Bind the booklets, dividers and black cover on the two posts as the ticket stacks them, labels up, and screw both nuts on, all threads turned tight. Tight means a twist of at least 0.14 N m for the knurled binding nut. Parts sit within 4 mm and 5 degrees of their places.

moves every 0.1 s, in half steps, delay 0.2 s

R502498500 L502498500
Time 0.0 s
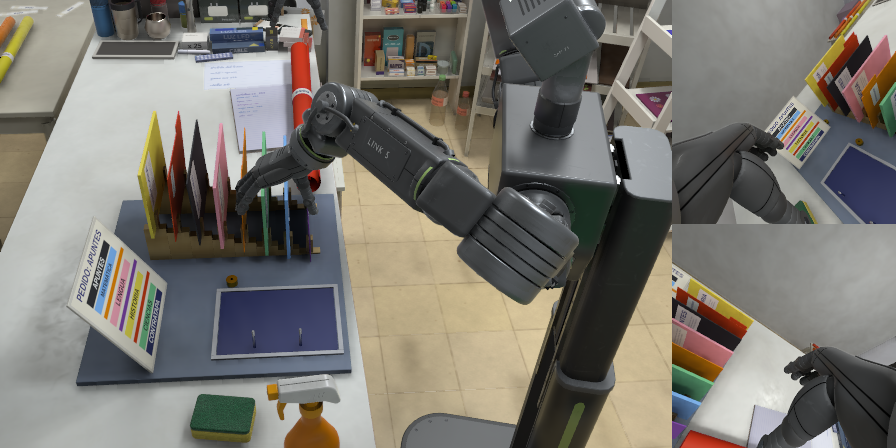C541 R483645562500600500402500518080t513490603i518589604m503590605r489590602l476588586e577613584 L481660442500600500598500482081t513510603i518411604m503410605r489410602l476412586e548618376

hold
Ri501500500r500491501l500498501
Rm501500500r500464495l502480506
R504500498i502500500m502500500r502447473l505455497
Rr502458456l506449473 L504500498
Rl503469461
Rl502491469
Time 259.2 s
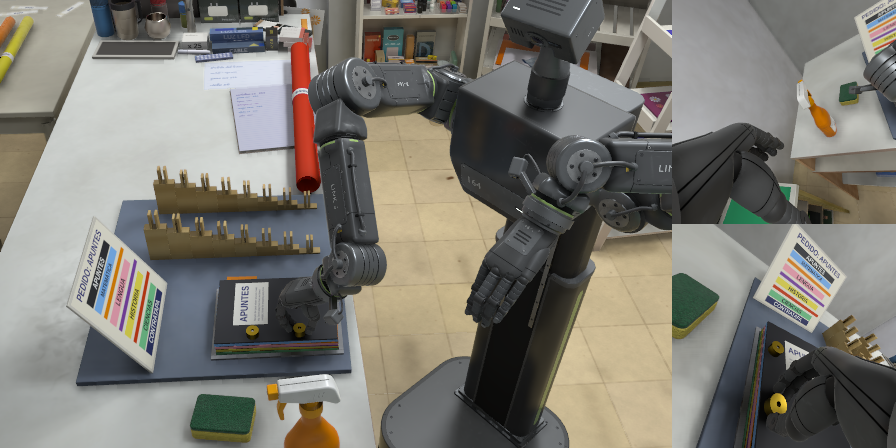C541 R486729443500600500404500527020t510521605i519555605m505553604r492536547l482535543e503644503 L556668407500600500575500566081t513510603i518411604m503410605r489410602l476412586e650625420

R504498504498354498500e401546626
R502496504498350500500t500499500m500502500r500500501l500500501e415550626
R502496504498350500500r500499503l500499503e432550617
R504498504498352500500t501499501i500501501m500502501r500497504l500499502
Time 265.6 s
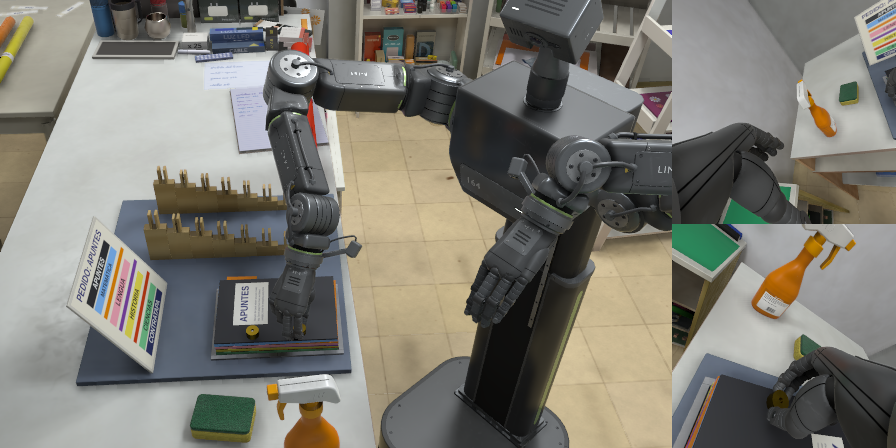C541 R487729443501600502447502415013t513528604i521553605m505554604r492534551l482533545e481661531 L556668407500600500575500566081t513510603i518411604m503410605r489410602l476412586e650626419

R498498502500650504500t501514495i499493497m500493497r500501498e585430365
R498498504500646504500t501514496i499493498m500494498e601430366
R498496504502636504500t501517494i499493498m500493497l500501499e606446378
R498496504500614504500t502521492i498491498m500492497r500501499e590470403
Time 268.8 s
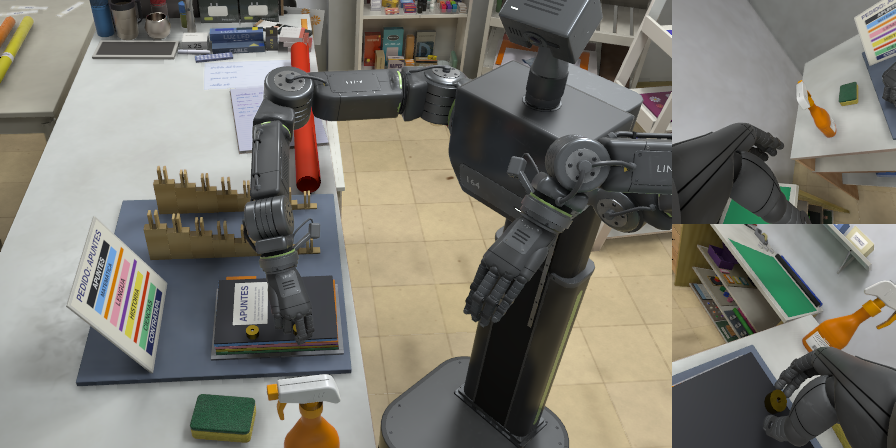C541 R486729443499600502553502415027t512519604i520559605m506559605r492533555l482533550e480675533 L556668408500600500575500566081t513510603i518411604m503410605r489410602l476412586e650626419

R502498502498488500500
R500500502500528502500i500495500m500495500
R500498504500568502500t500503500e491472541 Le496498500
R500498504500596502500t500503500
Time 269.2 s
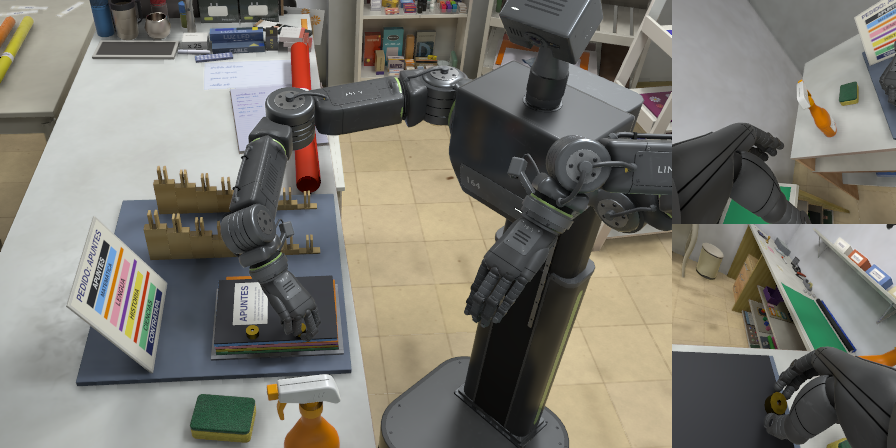C541 R487729443500600500573500431020t513522604i520555605m506555605r492533555l482533550e480678530 L556668407500600500575500566081t513510603i518411604m503410605r489410602l476412586e650626419

R502498504500614500500t501504499i500497499m500497499l501500499
R504498502498620500500t502515495i499492497m499492496r500500498l501500498e504414522
R504500502498622498500t503524490i498486495m499487494e507430507
R506498502496622500500t503525489i498486495r500500497l500500498
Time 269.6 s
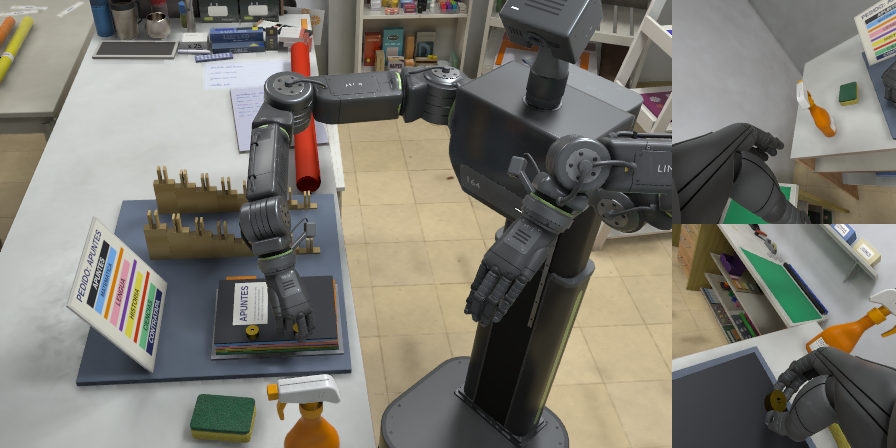C541 R486729443499600502529502404016t513525604i520554605m506553605r492533555l482533550e479668537 L556668408500600500575500566081t513510603i518411604m503410605r489410602l476412586e650626419

R504498502496628500500t503525490i498485495m499488495l500500498
R504496500496638502500t503524490r500500498
R502496500496646502500t504523491i497486495r500500498l500500498e522490422
R502498498496650504500t504519493i497488496m501490496r500500498e539472397
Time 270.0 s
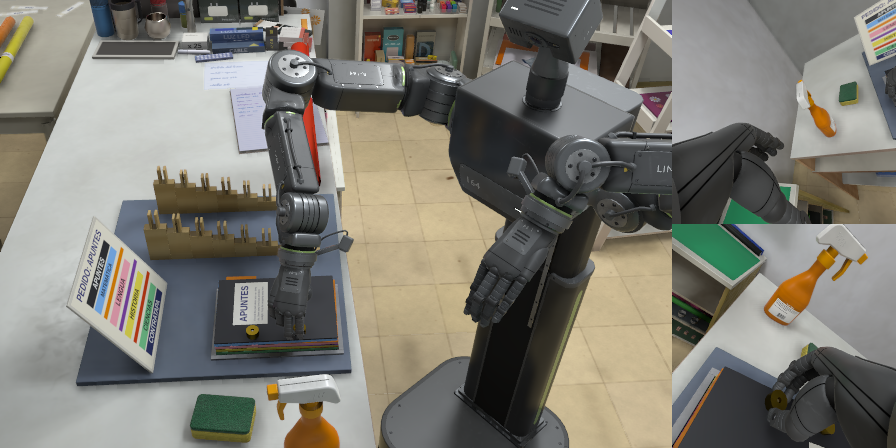C541 R486729444501600502462503407012t512527603i521553605m504552604r492533552l482533547e481662534 L556668407500600500575500566081t513510603i518411604m503410605r489410602l476412586e650626419

R502498498498650504500t503515495i498491497m501493497r500500498l500501498e565444373
R502498498500650504500t503511497i499493498m501496498r500500498e590428361
R502498500502644504500t502508498i499494499m501498499l500501498e603432364
R500496500502636504500t502506499i499496499m501499500r499501498e606450376
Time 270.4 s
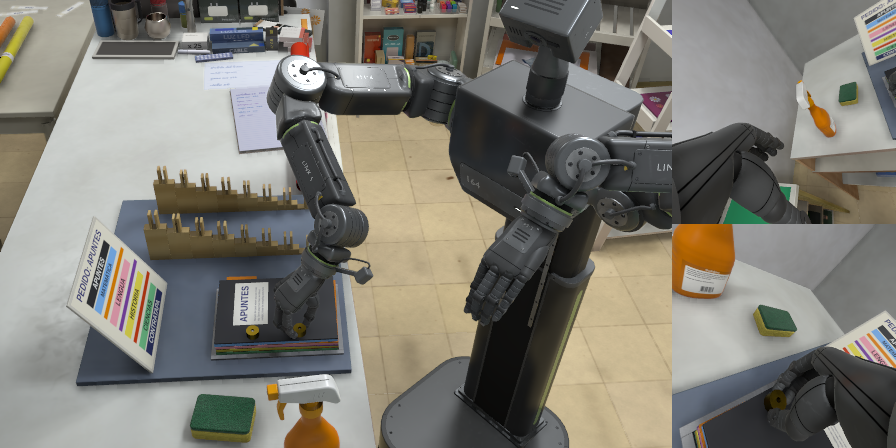C541 R487729444502600500407502464013t512526604i520553605m505551604r492533550l482534545e489655517 L556668408500600500575500566081t513510603i518411604m503410605r489410602l476412586e650626419

R500496500502610504500t502506499m500499500e590472403
R500496500502580502500t502505499i499497499e570486429
R500496502502540502500t501503500i500499500m500499500r500500501
R500496502500506500500t500501500i500501500m500500499r501499501
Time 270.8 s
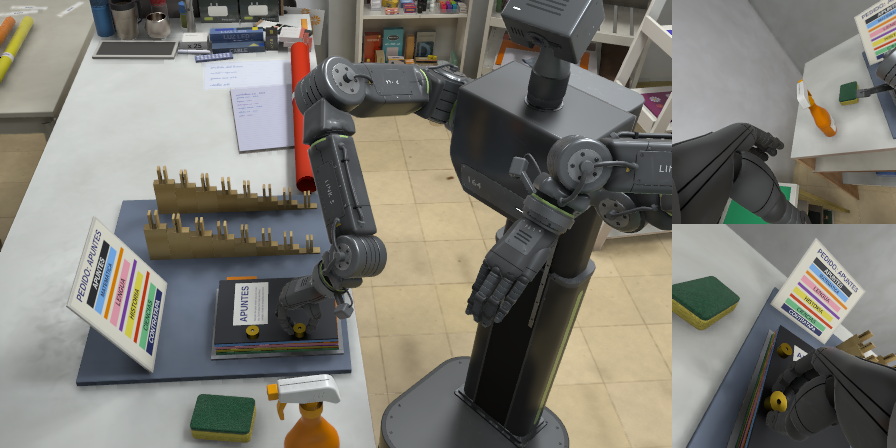C541 R487729443500600500405501532015t511524604i520552605m505552605r491534548l482534544e503648501 L556668407500600500575500566081t513510603i518411604m503410605r489410602l476412586e650626419

R500498502500464500500t501500499m500501499
R500498502500428500500t501499499i500502500m500502499
R502500504502394500500t501499499i500503500m500503500e446490568
R504500504500372500500t500497500i500505500m500504500e416516599
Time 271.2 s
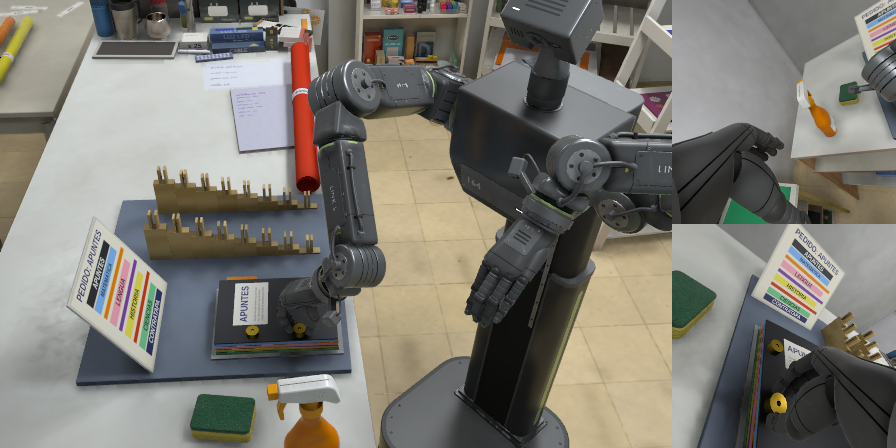C541 R486729443500600500405500532018t511522604i520553605m505552604r492533549l482534544e504645501 L556668407500600500575500566081t513510603i518411604m503410605r489410602l476412586e650626419

R504498504500358498500t500497500e400542622
R502496504498354500500t500499500i500503500m500503500r500500501l500500501
R502496504498352500500t501500500m500502501r500500502l501498502e424550624
R502498504498350500500m500502501r499501504l500499504
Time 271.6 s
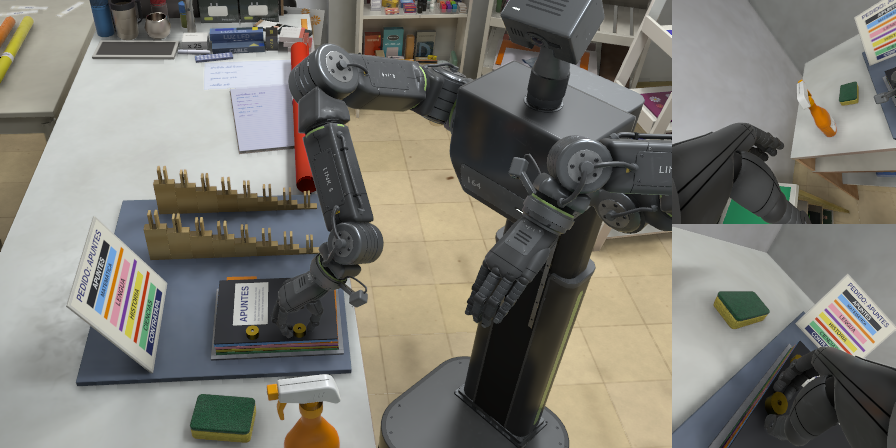C541 R487729443501600501406501465025t512519604i520558605m505556604r492533549l482534544e491648518 L556668407500600500575500566081t513510603i518411604m503410605r489410602l476412586e650626419

R502498504498358500500r499500503
R500498504496370500500l500500502
R498496500494380500500r500500502l500500501e472560548
R496496498494382500500l500500501e469606538
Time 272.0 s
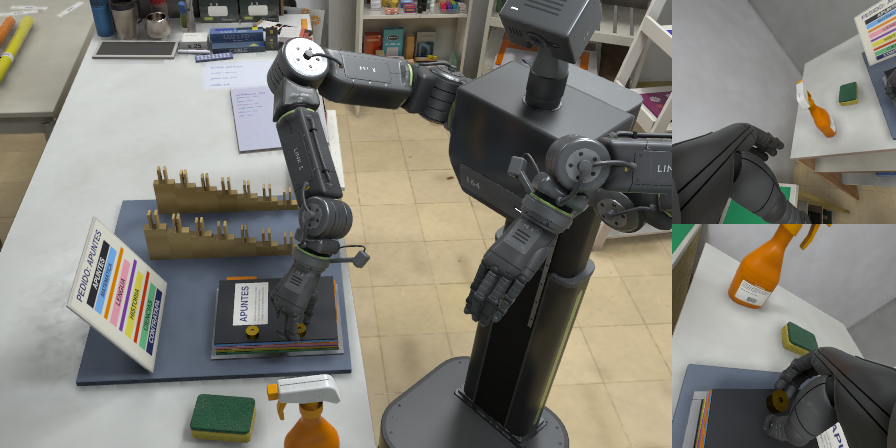C541 R487729444500600503460503408026t512520604i520559605m505558605r492533552l482533547e483654533 L556668407500600500575500566081t513510603i518411604m503410605r489410602l476412586e650626419

R496496498496382498500m500501500l500500501
R496498502496378498500r500500502l500500501
R500496504494376496500l500500501
R504496502494392496500
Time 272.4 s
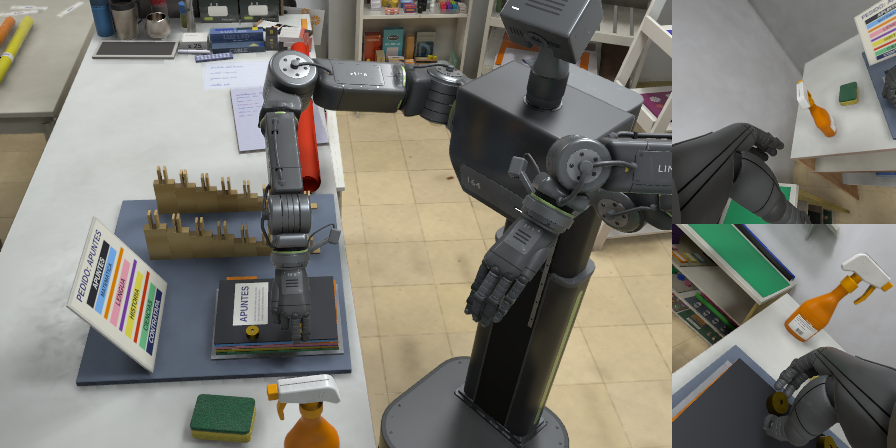C541 R486729443499600503523503403027t512520604i520559605m505559605r492533554l482533549e479669536 L556668407500600500575500566081t513510603i518411604m503410605r489410602l476412586e650626419

R506496502494418496500t500499500l501500501
R506498500496454498500t500504500i500496500m500495500
R504498502498490500500
R500498502500532502500i500496500m500495500
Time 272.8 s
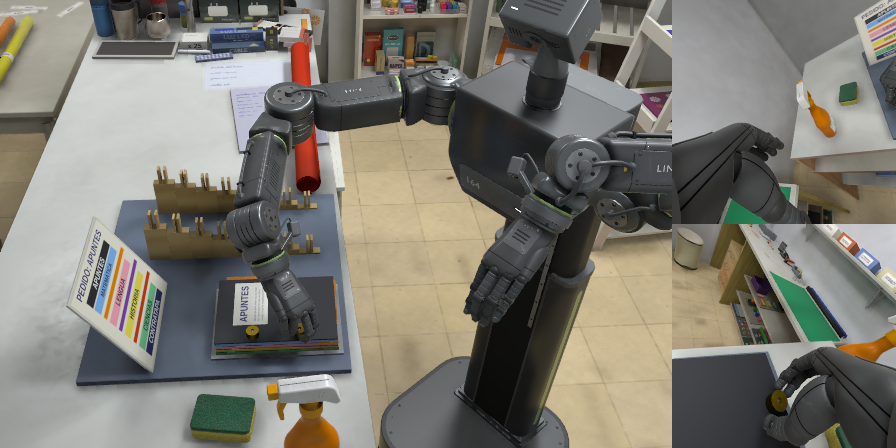C541 R486729443500600500571500430027t512519604i520559605m505559605r492533556l482533550e480678530 L556668407500600500575500566081t513510603i518411604m503410605r489410602l476412586e650626419

R500500504502572502500t500503500i500497500m500497500e490468543
R500500504502600502500t500499500i500501500m500499500
R500500504500614500500t501506499i499497499m500497499r500500499l500500499
R502498504498620500500t502516495i498491497m500492496r500500498l500500498e504414522
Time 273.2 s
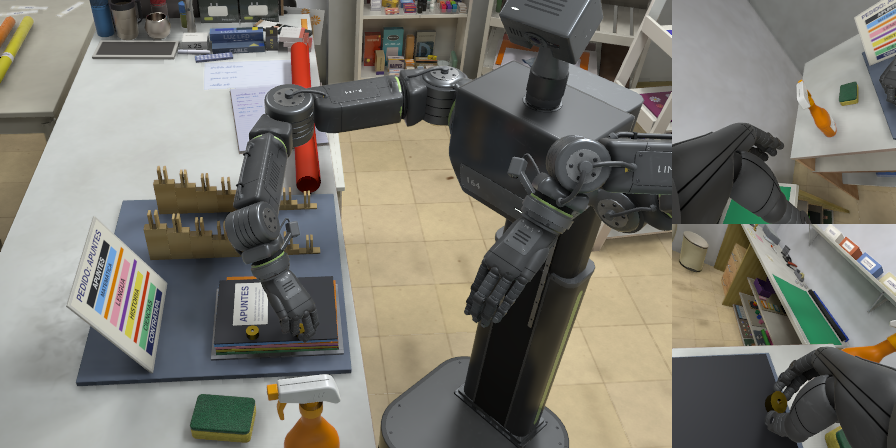C541 R486729443499600501557501418018t512524604i520555605m505554605r492533556l482533550e479674534 L556668407500600500575500566081t513510603i518411604m503410605r489410602l476412586e650626419

R504498504496622500500t503526489i498486495m499487493r500500497e507430507
R506498502496622500500i498485495m499488494l500500498
R504496502494630500500i498484495m499487495r500500498l500500498
R502496500496638502500r500500498
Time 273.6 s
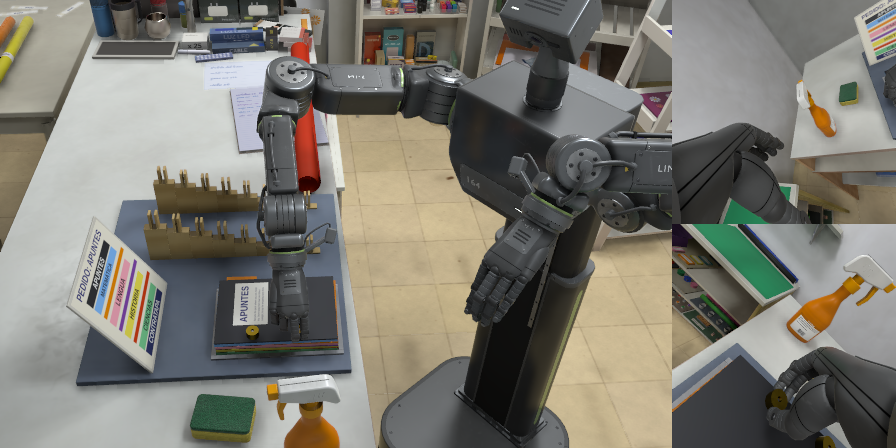C541 R486729443499600503495503400013t513528603i520555605m505553604r492533553l482533548e480663537 L556668407500600500575500566081t513510603i518411604m503410605r489410602l476412586e650626419

R502496500496646502500r500500498l501500498e525486418
R502496498498650504500t503520492i498487496m501490496r500500498e541468395
R502498500498652504500t502517494i499489497m501493497r500500498l500501498e567442371
R500498500500650504500t502514495i499491497m501495497r500500498l500500498e590430361
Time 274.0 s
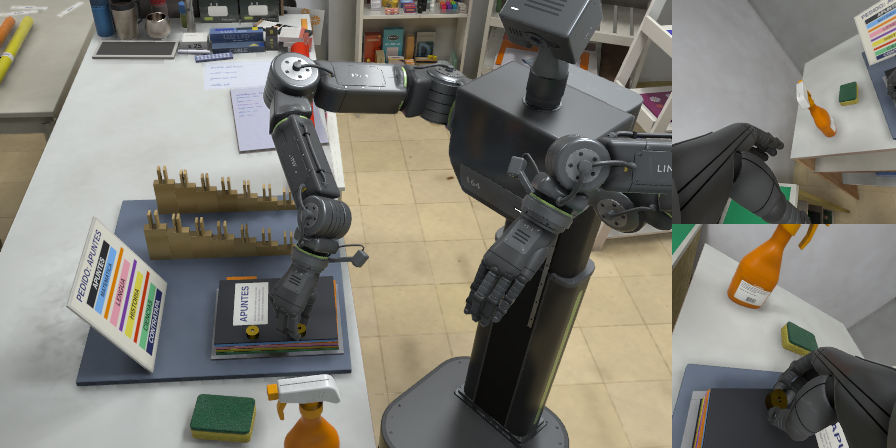C541 R487729443502600501428502431012t512527603i520554605m504551604r492533551l482533546e483660527 L556668408500600500575500566081t513510603i518411604m503410605r489410602l476412586e650626419

R500498502502644504500t502511497i499493498m500496498r500501498l500500498e605430366
R500496502502634504500t502508498i499496499m500498499l500501499e604452380
R500496502502608504500e588474407
R500496502500578502500t503511497r500501499e566488433
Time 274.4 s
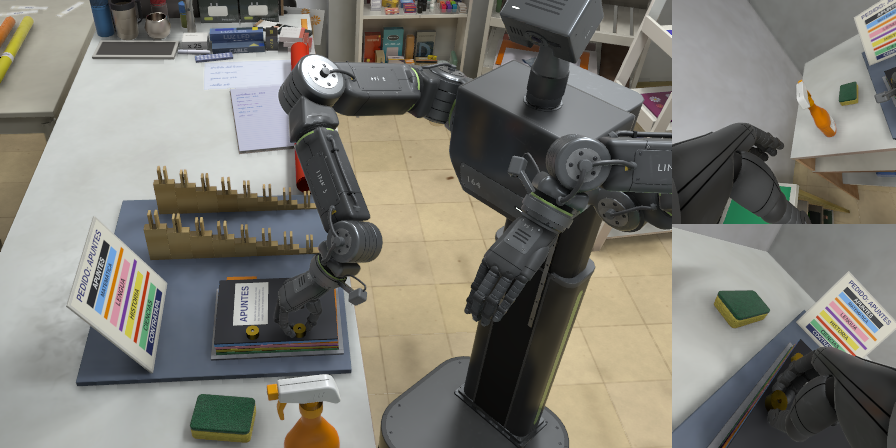C541 R487729443502600500400502504014t512525604i520553605m505551604r492534549l482534543e497649506 L556668407500600500575500566081t513510603i518411604m503410605r489410602l476412586e650626419

R500496502500548502500t503513496i499494498m500497499
Rt504516495i499493498m500495499
Rt504517494m500495498r499501499
Rt504518494i499492498m500494498
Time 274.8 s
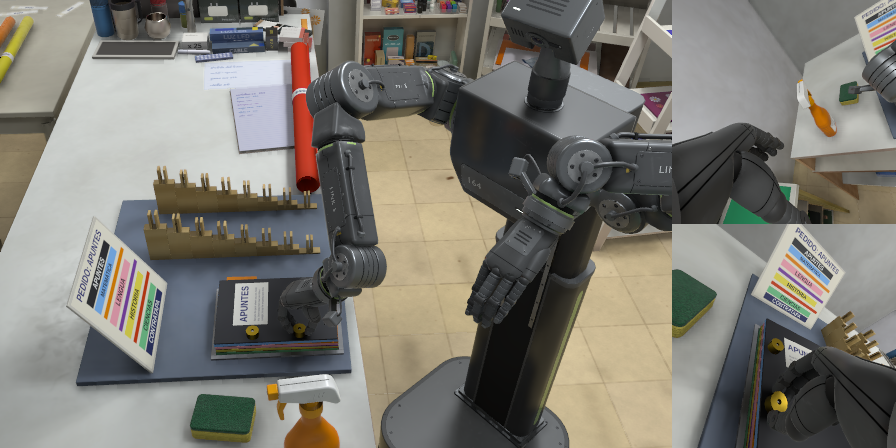C541 R487729443500600500410500544014t511525604i520553605m505551604r492535548l482535543e505648499 L556668407500600500575500566081t513510603i518411604m503410605r489410602l476412586e650626419

Rt504516495i499493498m500495498
Rt504515496r500501500
Rt503512497i499495498m500497499
R500498502500490498500t501505499i499498500m500499500
R500498502500478498500t500500499i500501500m500501500r500499500
